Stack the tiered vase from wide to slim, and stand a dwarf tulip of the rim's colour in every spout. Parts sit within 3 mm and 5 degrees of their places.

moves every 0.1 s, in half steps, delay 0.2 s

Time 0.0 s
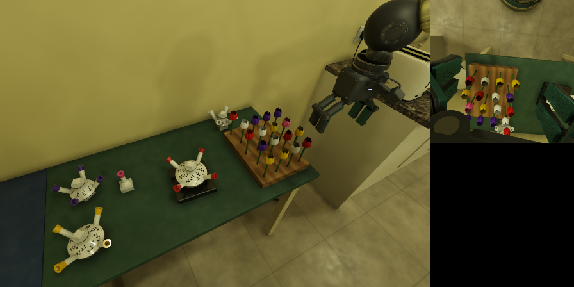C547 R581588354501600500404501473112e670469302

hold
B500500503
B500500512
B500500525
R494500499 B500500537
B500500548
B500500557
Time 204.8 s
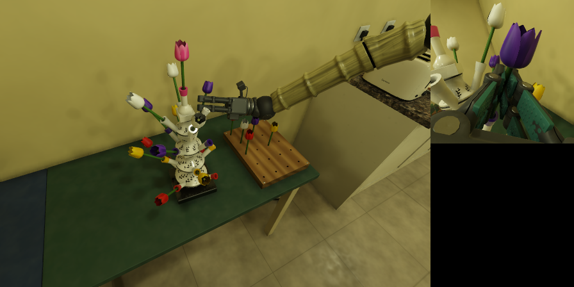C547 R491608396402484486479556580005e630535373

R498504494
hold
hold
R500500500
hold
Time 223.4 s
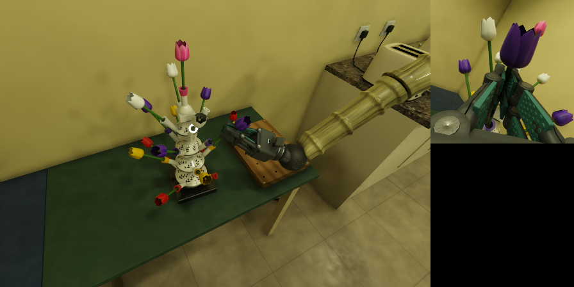C547 R510602358410457503513479597005e653550377

R477530508
R481526508
R486518505
R492510503
R496504501
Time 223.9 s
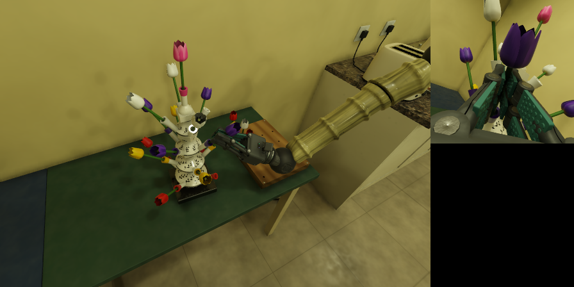C547 R505609361410457503513479597005e646555377

R497502499
hold
hold
hold
R500498500500500500520
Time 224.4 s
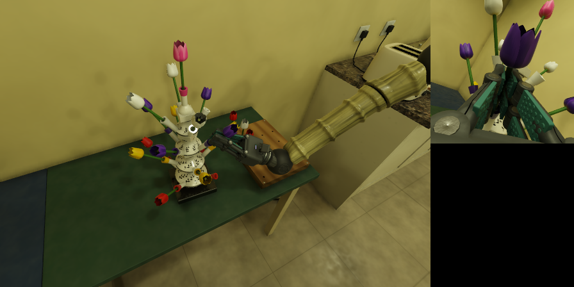C547 R504610361410457503513479597005e645555377

hold
hold
hold
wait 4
R511506498
R522512497
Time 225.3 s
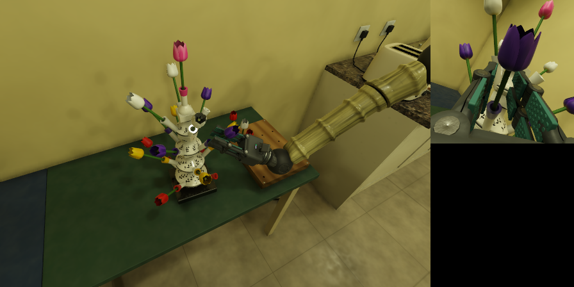C547 R504610361410457503513479597026e645555377

R539518498
R553524500499500498500
R568534507494500492500e552494501
R579542517490500482500
R586548527488498475500
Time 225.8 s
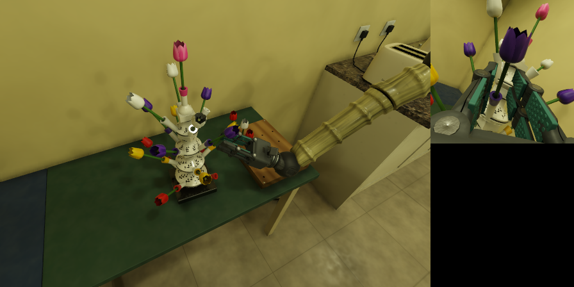C547 R512614361410458504514480597026e652557377

R585552532484496470500
R580552540485496467500
R575552543486494466500
R569552548486492466500e545448489
R564550551488492465500
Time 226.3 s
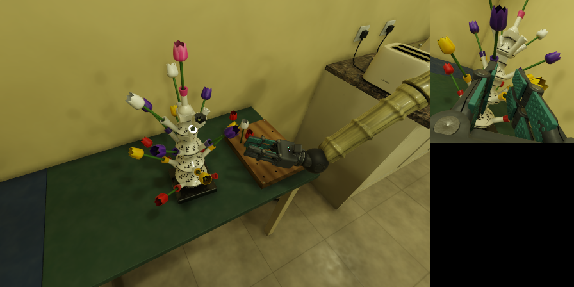C547 R537629370401484505507490599026e676547375

R558552557490492463500
R551552562493490464500
R540556570495488465500
R527556579495488465500e427452503
R503554580498488468500
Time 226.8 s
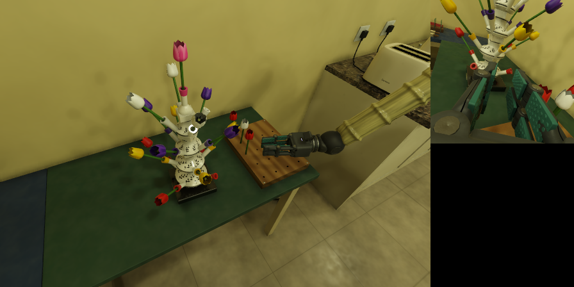C547 R552642383401513498498499600026e679536373

R481544576501490473500
R473532557501494480500
R475518534499498488500
R483508514501500494500
R491502504
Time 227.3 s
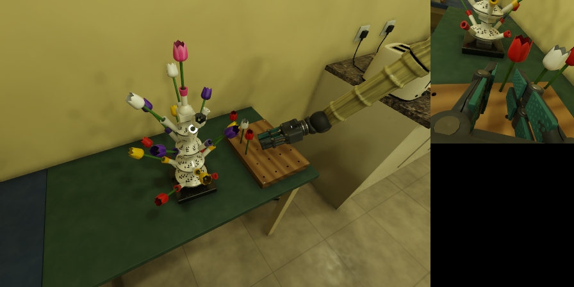C547 R553655403408538488488503599026e658529375

hold
hold
hold
hold
R502498499
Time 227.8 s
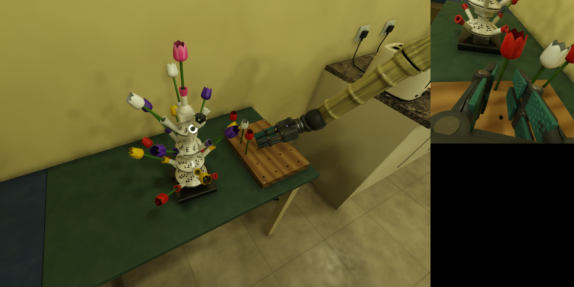C547 R551656405409540488488503599026e654530375

R504498499
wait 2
R499500498
hold
R489504498
R471512496
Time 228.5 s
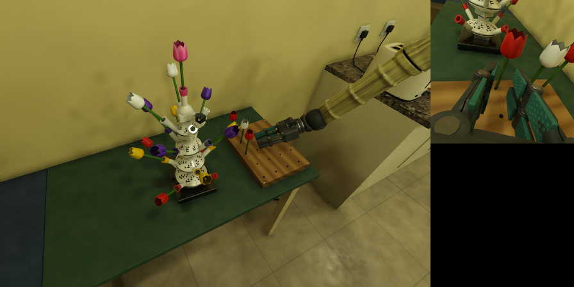C547 R551656405409540488488503599026e654530375

R455518494
R446524491
R454520493e461522502
R469514494
R483506497
